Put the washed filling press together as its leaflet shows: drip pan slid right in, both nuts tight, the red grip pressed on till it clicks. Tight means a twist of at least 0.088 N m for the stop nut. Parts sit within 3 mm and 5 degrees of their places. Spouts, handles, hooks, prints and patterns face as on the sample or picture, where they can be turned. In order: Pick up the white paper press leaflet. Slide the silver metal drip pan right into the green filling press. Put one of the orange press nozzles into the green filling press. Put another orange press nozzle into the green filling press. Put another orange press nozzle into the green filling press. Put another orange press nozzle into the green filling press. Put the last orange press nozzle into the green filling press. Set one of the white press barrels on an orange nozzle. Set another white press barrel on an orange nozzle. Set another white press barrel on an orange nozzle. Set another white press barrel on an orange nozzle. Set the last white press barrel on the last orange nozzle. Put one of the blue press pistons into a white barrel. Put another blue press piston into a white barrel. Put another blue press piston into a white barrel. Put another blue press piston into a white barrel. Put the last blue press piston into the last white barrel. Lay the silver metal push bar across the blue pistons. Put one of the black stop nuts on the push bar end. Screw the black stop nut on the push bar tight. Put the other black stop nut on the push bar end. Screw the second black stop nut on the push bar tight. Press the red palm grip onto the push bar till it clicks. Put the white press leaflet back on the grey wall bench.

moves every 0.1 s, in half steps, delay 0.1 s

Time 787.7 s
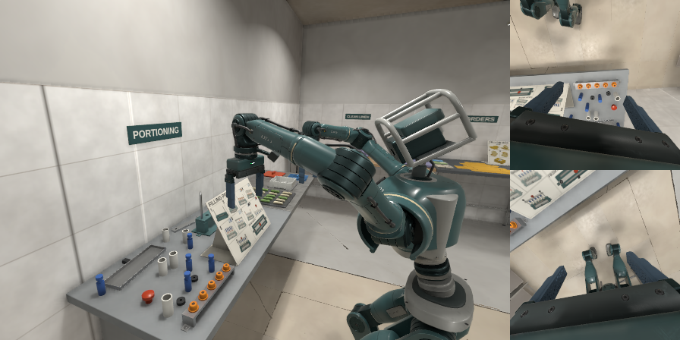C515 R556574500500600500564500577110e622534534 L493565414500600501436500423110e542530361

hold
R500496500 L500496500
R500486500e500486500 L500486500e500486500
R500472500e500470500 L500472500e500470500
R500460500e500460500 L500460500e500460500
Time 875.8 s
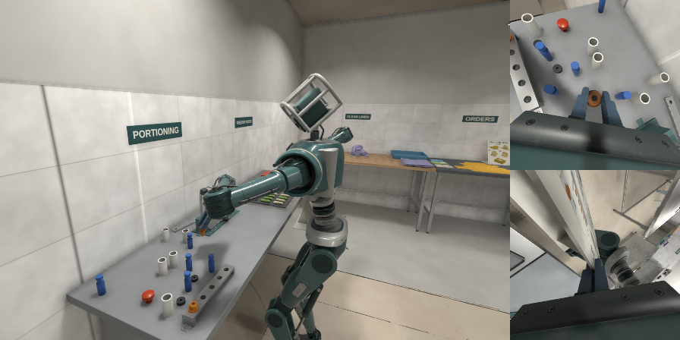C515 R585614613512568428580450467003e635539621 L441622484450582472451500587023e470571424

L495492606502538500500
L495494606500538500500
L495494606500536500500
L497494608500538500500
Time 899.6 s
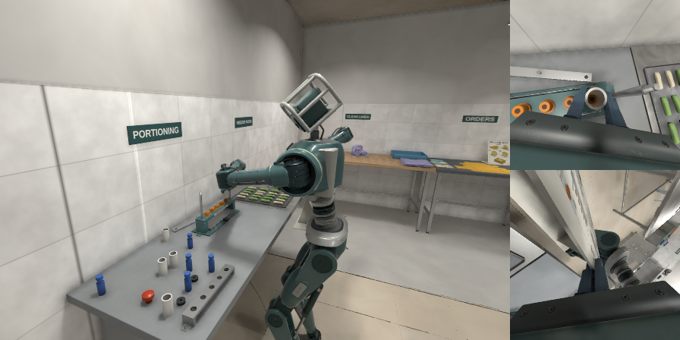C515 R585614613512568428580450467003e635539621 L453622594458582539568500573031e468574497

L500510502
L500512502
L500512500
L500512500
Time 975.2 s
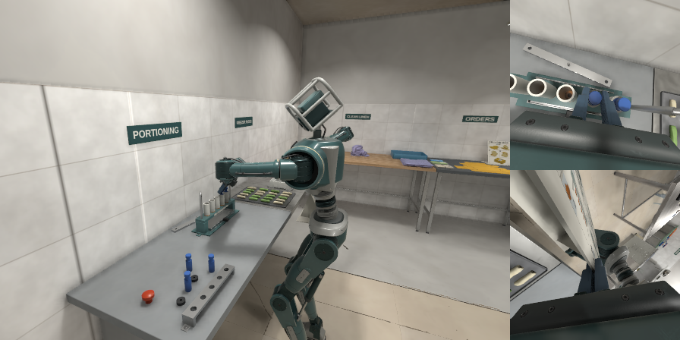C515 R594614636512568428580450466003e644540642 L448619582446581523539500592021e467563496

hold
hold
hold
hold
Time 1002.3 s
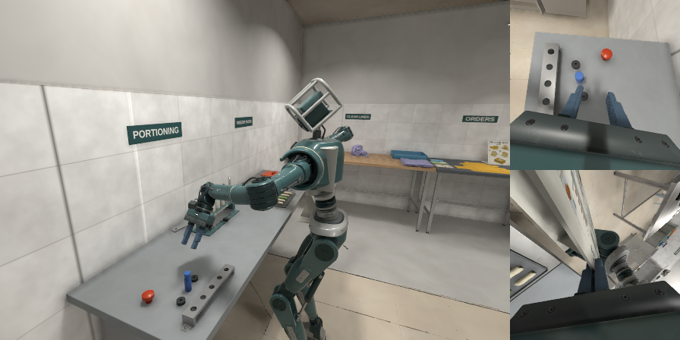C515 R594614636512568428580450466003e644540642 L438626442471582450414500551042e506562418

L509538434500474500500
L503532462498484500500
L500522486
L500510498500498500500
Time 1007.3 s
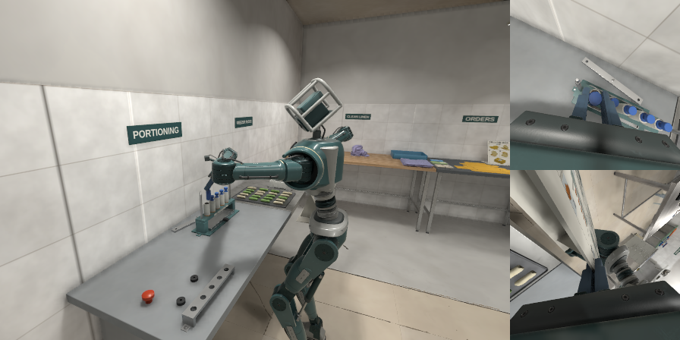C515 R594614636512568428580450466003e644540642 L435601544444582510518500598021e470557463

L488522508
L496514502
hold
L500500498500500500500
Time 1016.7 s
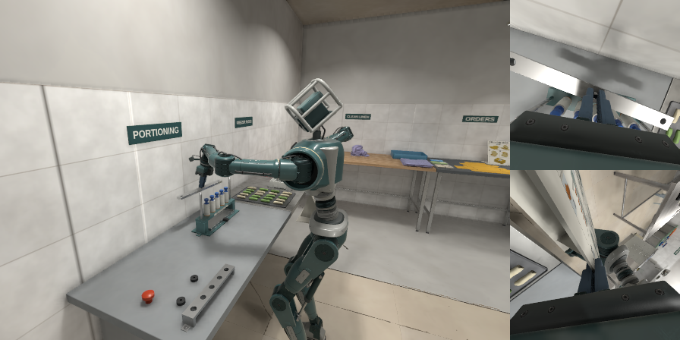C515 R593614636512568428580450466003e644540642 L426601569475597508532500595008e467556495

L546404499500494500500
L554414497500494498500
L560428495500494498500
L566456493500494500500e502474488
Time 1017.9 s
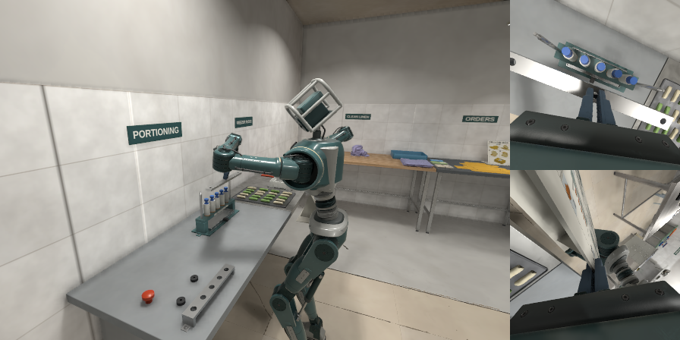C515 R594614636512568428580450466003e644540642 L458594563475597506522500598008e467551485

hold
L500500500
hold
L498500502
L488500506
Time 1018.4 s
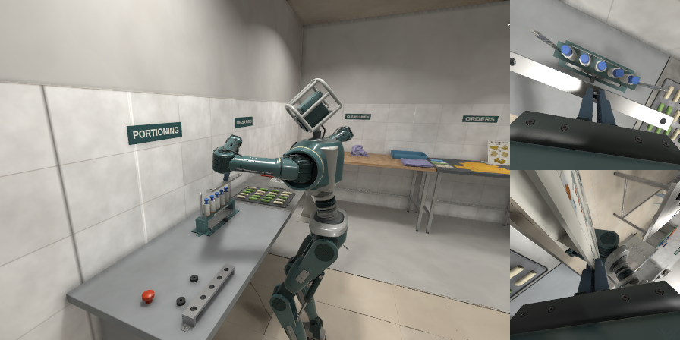C515 R594614636512568428580450466003e644540642 L458595563475597506522500598008e467552485

L476500509
L462500517
L452502521500500502500
L450504523
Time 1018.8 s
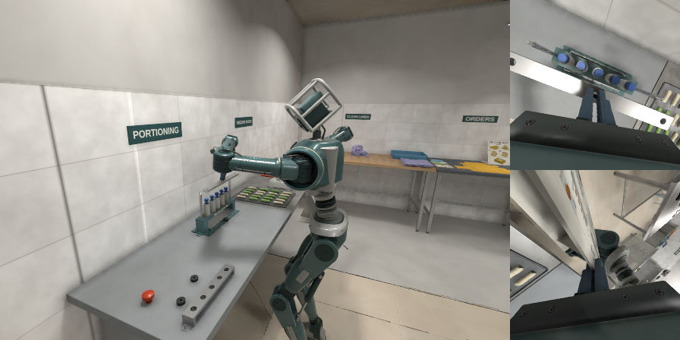C515 R594614636512568428580450466003e644540642 L451595566475597506522500597008e467552489

L456504519
L472506511
L488508504
L498510502
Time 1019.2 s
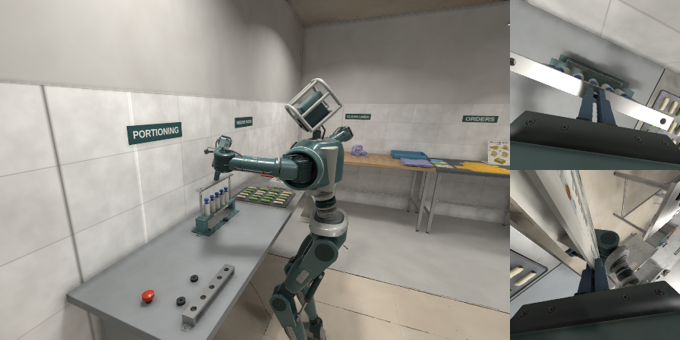C515 R594614636512568428580450466003e644540642 L444597569475597506522500597008e467553492

L502512500
L502512500
L500510500
hold
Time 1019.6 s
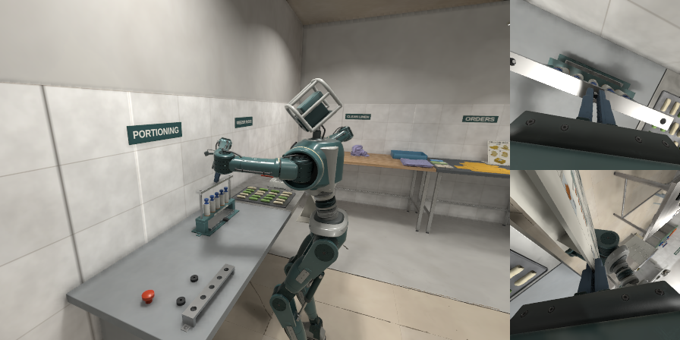C515 R594614636512568428580450466003e644540642 L444599569475597506522500597008e467554492

hold
hold
L500504500
L500508500
L500510498
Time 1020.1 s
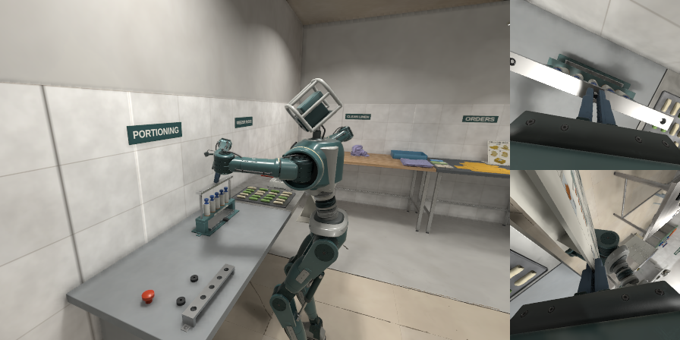C515 R594614636512568428580450466003e644540642 L444600569475597506522500597008e467555492

L500510498
L500510500
L500510500
hold
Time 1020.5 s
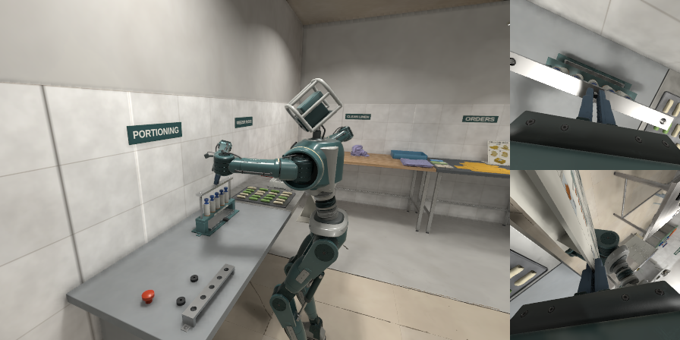C515 R594614636512568428580450466003e644540642 L444602569475597506522500598008e467556492

hold
hold
L502502500
L502506500
L500508500
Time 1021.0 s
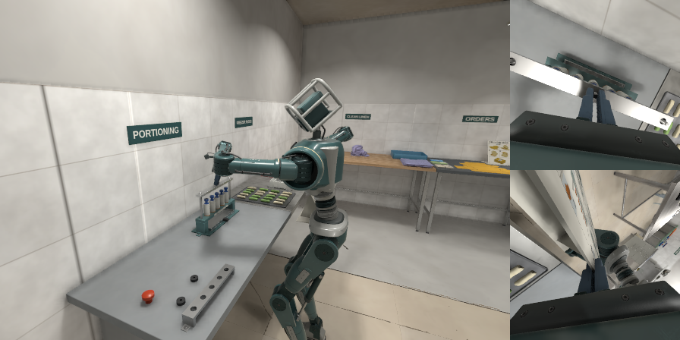C515 R594614636512568428580450466003e644540642 L444603569475597506522500598008e466557492

L500508500
L500510500
L500510500
L500508500
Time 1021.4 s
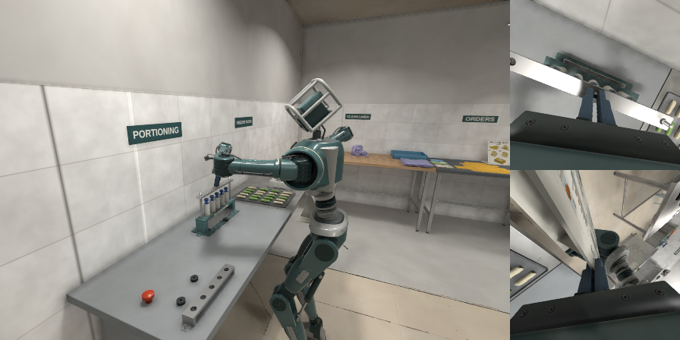C515 R594614636512568428580450466003e644540642 L444606569475597506522500598008e466558491

L500508500e500496500
L502510500
L500510500
L500510500
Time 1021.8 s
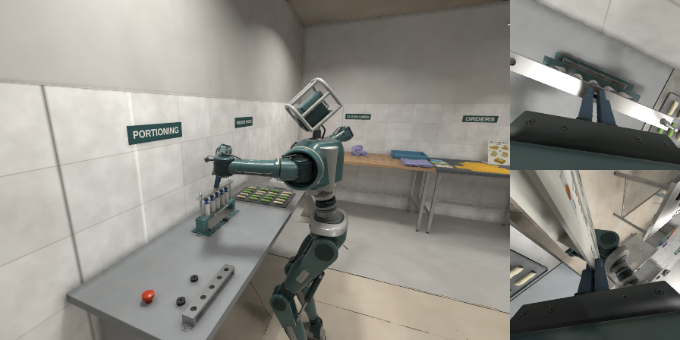C515 R594614636512568428580450466003e644540642 L444608569475597506522500598008e466558491

L500508500
L502510500
L502510500
L500510500
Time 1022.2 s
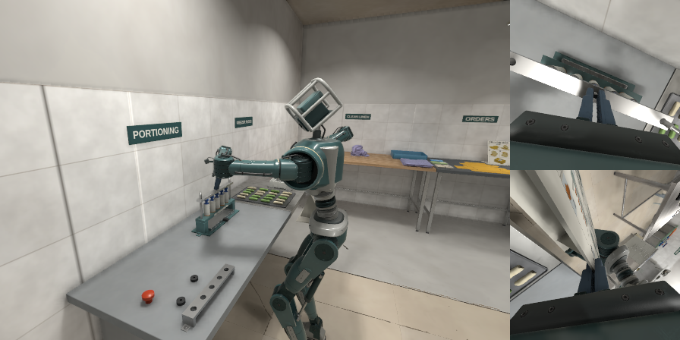C515 R594614636512568428580450466003e644540642 L444610569475597506522500598008e466559491

L500510500
L500508500
L500500500
hold
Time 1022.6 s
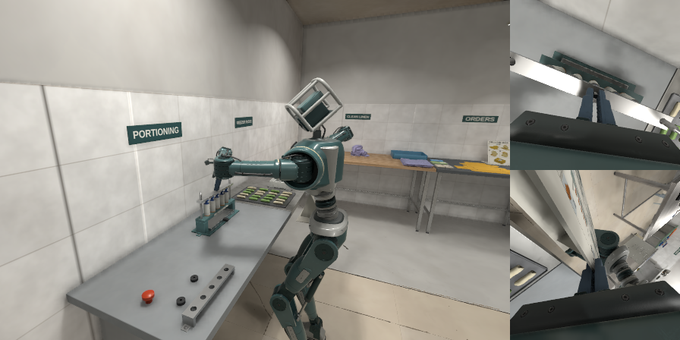C515 R594614636512568428580450466003e644540642 L444611569474596506522500598008e466560491

hold
hold
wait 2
L500500500500500500510
hold
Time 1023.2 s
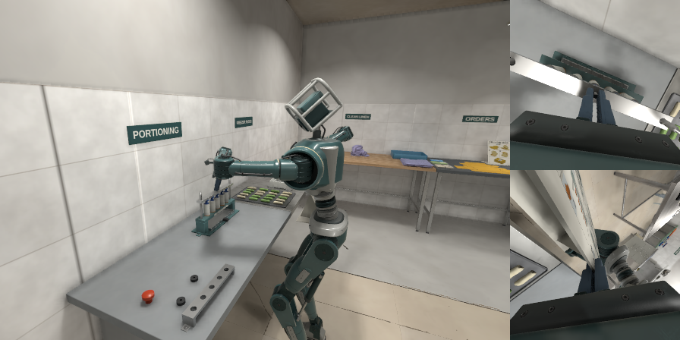C515 R594614636512568428580450466003e644540642 L444611569475597506522500598008e466560491

hold
hold
hold
L500494500
L502486500
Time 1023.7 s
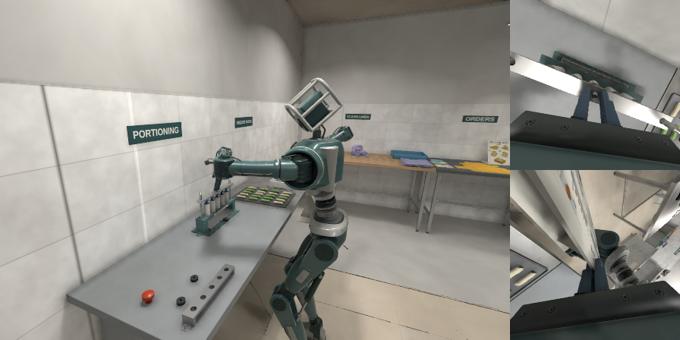C515 R594614636512568428580450466003e644540642 L444611569475597506522500598018e466560491

L502478500
L502478498500500500531
L502480498
L500482500
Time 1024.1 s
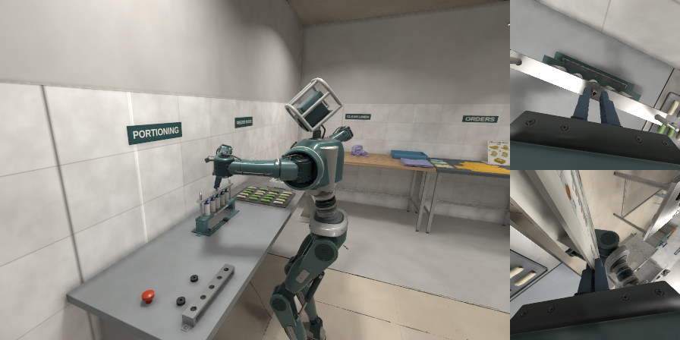C515 R594614636512568428580450466003e644540642 L445607569474597506522500597026e466558491

L498486500
hold
hold
hold
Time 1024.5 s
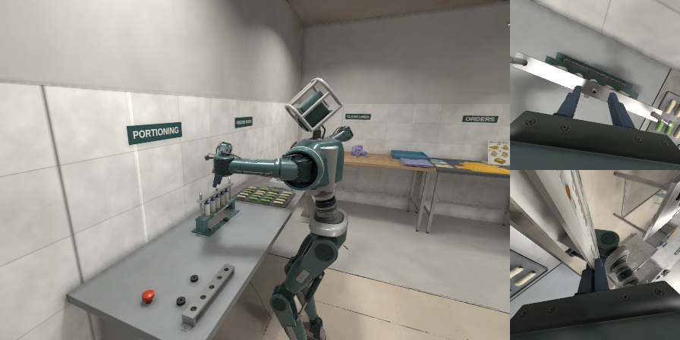C515 R594614636512568428580450466003e644540642 L445605569475597506522500597049e466557491

R500496500 L500498500
R500486500e500488500 L500488500e500486502
R500470500e500470500 L500470500e500468502
R500456500e500458500 L500456500e500458502
R500450500e502454498 L502450500e500454502
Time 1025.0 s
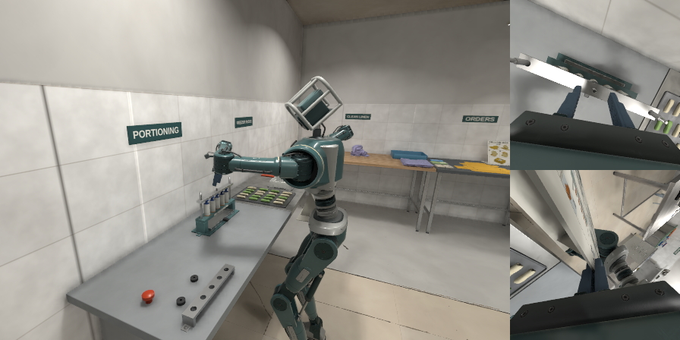C515 R594609636512568428580450466003e644534642 L445600569474597506522500598049e466551491

R500450500e502456498 L502452500e500454502
R500456500e500456500 L500456500e500456500
R500466500e498460502 L500466500e500462500
R500480500e496472504 L500482500e500474500
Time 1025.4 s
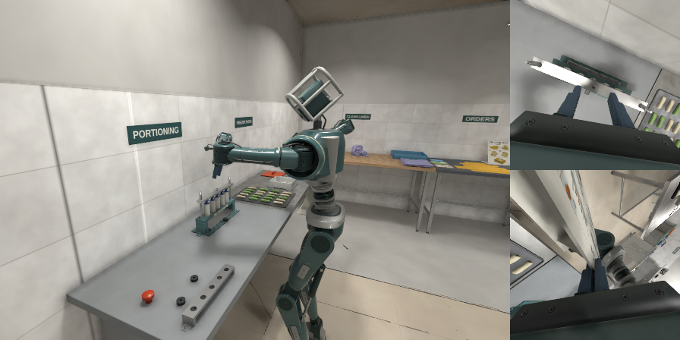C515 R594599636512568428580450466003e644525642 L445590569474597506522500597049e466542491

R500494500
hold
hold
hold
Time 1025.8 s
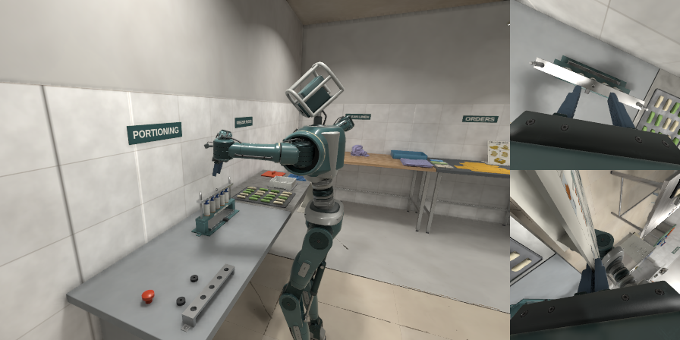C515 R593598636512568428580450466003e643524642 L445589569475597506522500597049e466540491

L504500490500496500500
L510506476500492502500
L511516452500482504500
L507524430500474506500
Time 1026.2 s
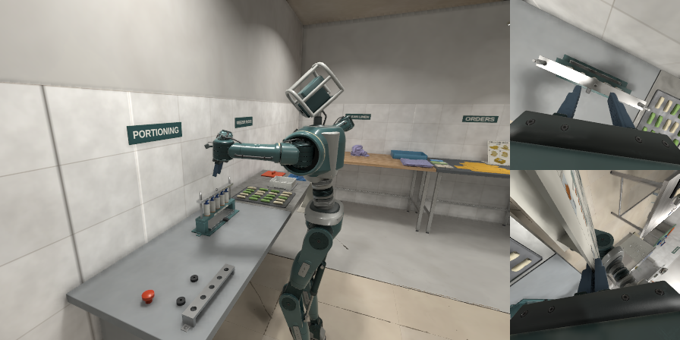C515 R593598636512568428580450466003e643523642 L446589566473596505518500598049e466541487

L500532414500468506500
L494536406500464506500
L490538404500464508500
L488538402500464508500
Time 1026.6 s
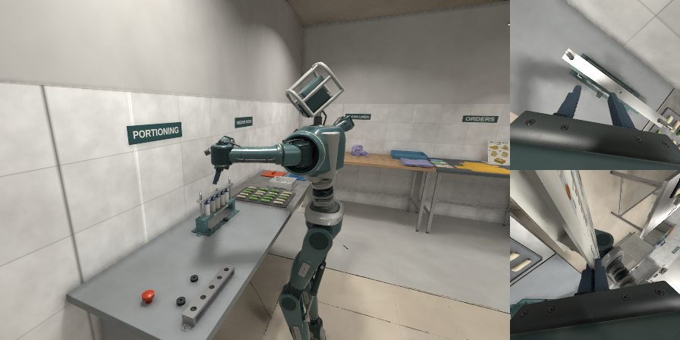C515 R593598636512568428580450466003e643523642 L446597547468595498493500600049e468545471

L488538402498464506500
L488540404498464506500e519508438
L486540404498464508500
L486538404496464508500
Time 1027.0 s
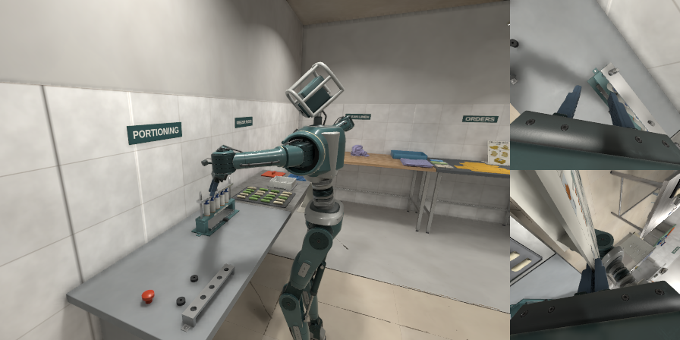C515 R593598636512568428580450466003e643523642 L443604528465593489470500595049e471547460

L486540402496464506500
L486540404496464506500
L488542404494464506500
L488542404494464506500
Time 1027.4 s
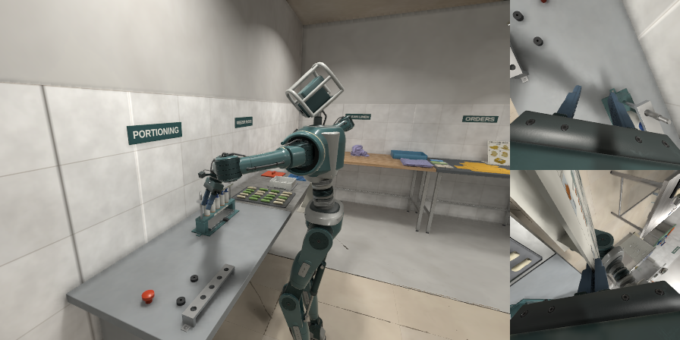C515 R593598636512568428580450466003e643523642 L440614505466591476442500582049e478551445

L488542404494464506500
L490542404494464506500
L492544404494464506500e523506472
L494544406494464506500e518502478
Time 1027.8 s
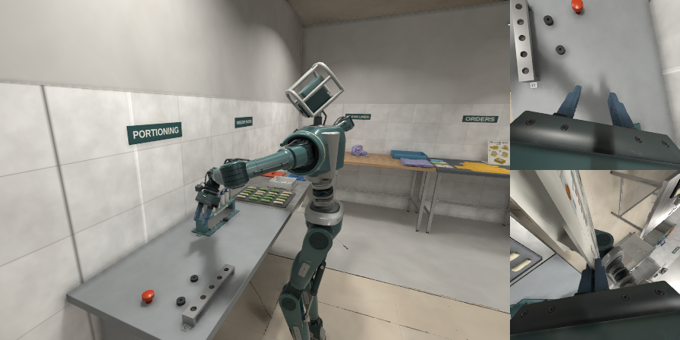C515 R593598636512568428580450466003e643523642 L438623484470588463422500563049e483553438

L496544406494462504500
L498546408494464504500
L500548408492464504500
L506550410492464502500
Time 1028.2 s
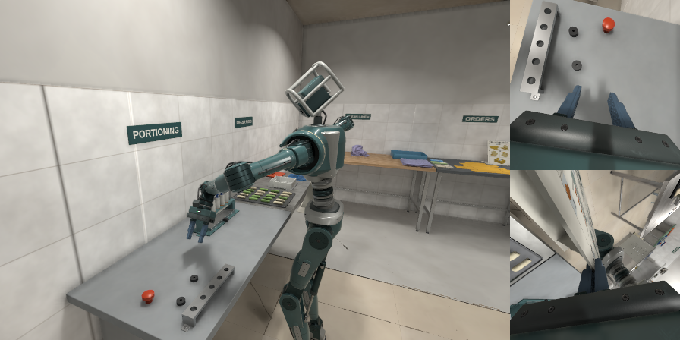C515 R593598636512568428580450466003e643523642 L437633463479585451408500539049e487555434

L514550420492466502500
L517548434494472502500
L515538456496482502500
L508524478498490502500
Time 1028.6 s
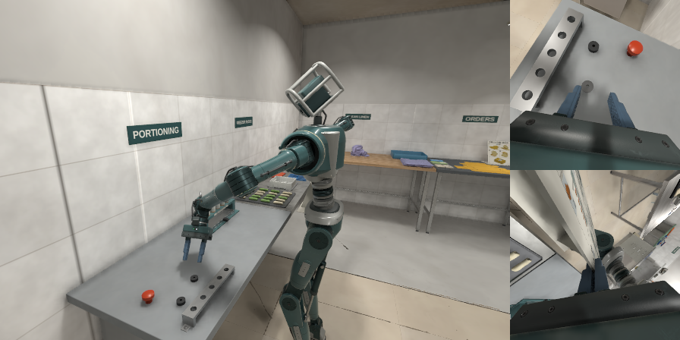C515 R593598636512568428580450466003e643523642 L440644447491582444401500517049e488558433

L504512494
hold
hold
L500500500
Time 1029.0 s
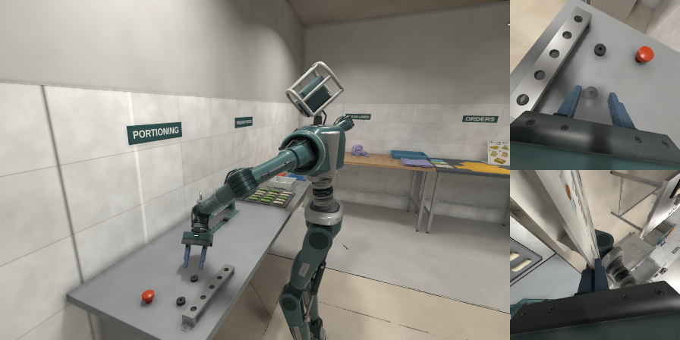C515 R593598636512568428580450466003e643523642 L440646446492582443401500514049e488558433

L500502498
L502510496
L504520492500500498500
L504530490
L502536490
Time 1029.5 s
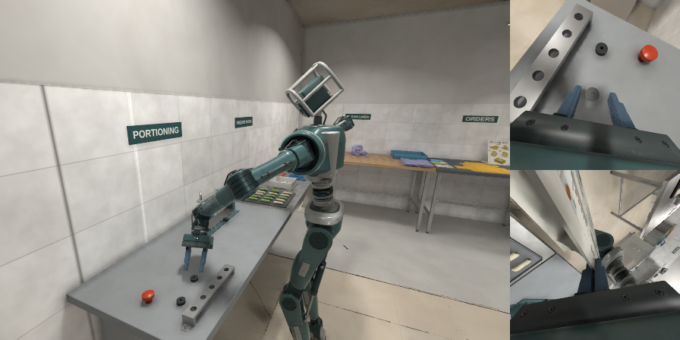C515 R593598636512568428580450466003e643523642 L441650444493582443401501514049e488560434

L500534492
L500526494
L500514496
hold
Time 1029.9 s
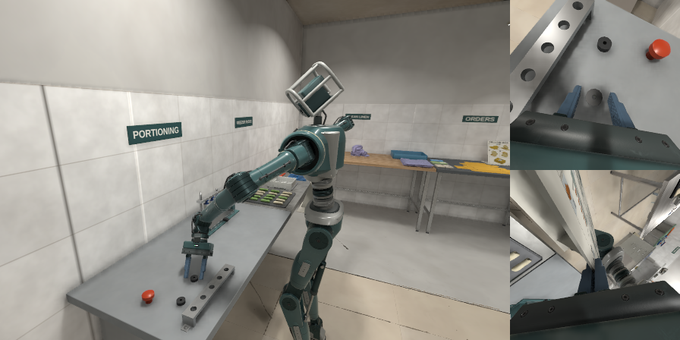C515 R593598636512568428580450466003e643523642 L441656443493582443401501514049e488562435

hold
L500500502502500500475
hold
L500500500500500500500
hold
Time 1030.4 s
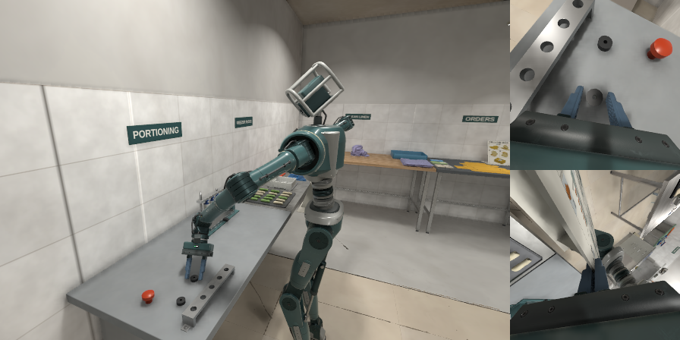C515 R593598636512568428580450466003e643523642 L441656443493582444401501514034e488562435

hold
hold
L500498500500500500495
L500488500
L498474502
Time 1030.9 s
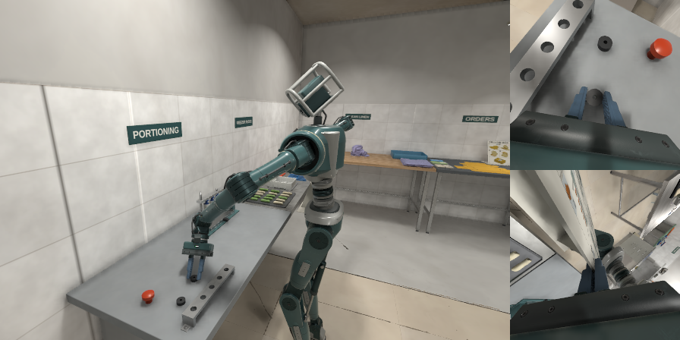C515 R593598636512568428580450466003e643523642 L441656443493582443401501514029e488562435

L498462514500506500500
L497454532500514500500
L497450560500524500500e494478500
L496448582500530500500
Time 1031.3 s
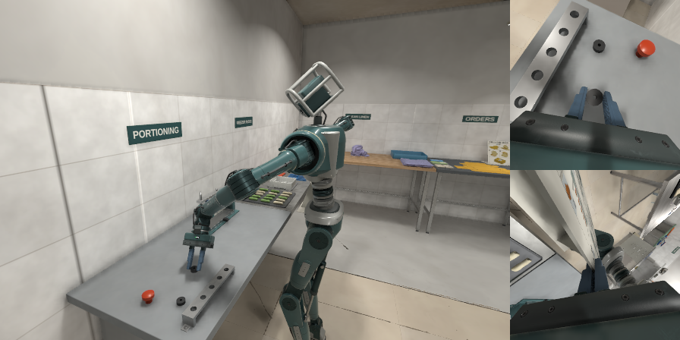C515 R593598636512568428580450466003e643523642 L441646450487582445403500524029e488558433

L498450596500534500500
L500452600500534500500
L502454602500534500500
L506456600500534500500
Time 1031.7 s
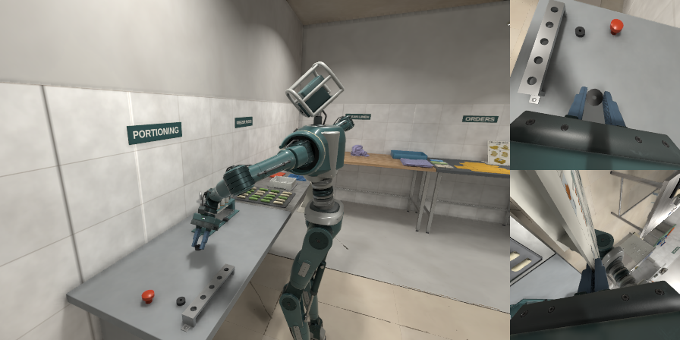C515 R593598636512568428580450466003e643523642 L441635471473582450412500548029e484557438

L508458600500534500500
L508460602500534498500e469494543
L508460604500534500500e467492549
L512460604500534500500e469492549
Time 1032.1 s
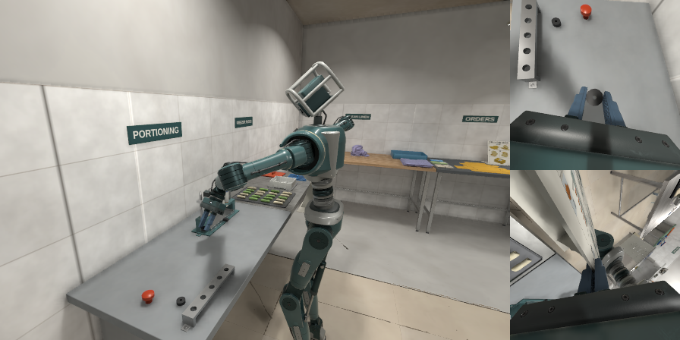C515 R593598636512568428580450466003e643523642 L442627490462582457425501566029e480556444

L514460602500534500500e471494553
L516460602500534500500e471490559
L518462604500534500500
L518462604502534500500
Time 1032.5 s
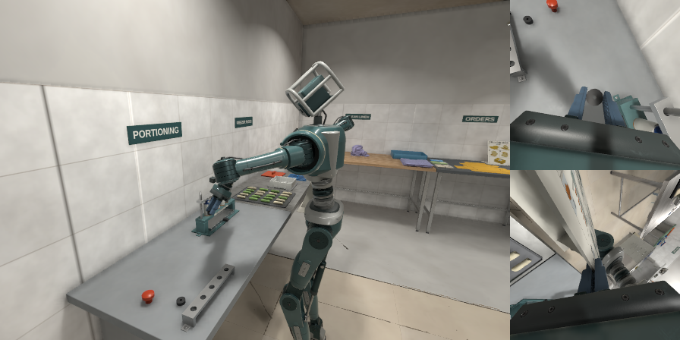C515 R593598636512568428580450466003e643523643 L446618513452582468445500583029e473554456

L520462602502534498500
L522462602500534500500
L524464605500534500500
L524464605500534500500
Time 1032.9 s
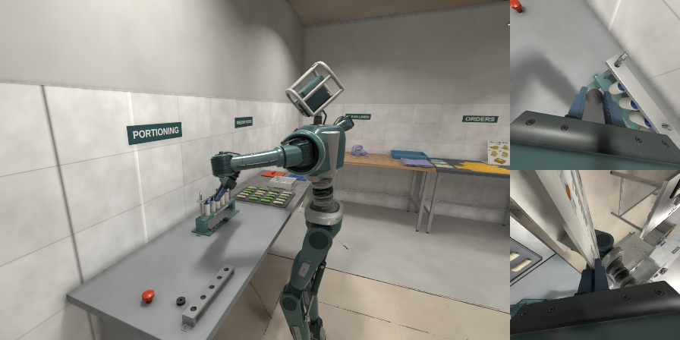C515 R593598636512568428580450466003e643523643 L450610535446582481468500595029e468552471

L526464603500534500500
L530464603502534500500
L532466603502534500500e500480572
L534468603502534500500e504478574
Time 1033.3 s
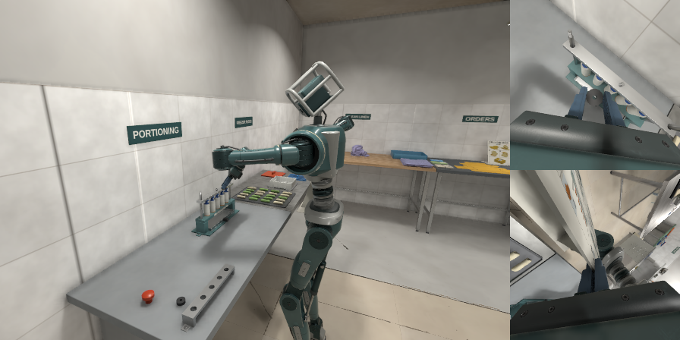C515 R593598636512568428580450466003e643523643 L456602558443582496493500600029e466549487

L536468603500534500500
L538470603500534500500
L540472601502534500500
L542478597502534500500
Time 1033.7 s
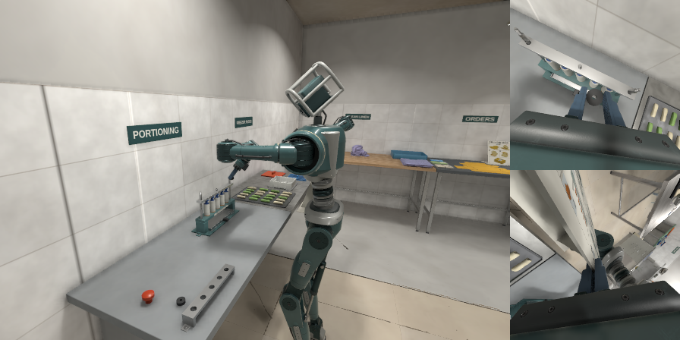C515 R593598636512568428580450466003e643523642 L465595583444582512521500598029e469545506

L538488583500530500500
L531500565500524500500
L519512538502514500500
L510518516502506500500
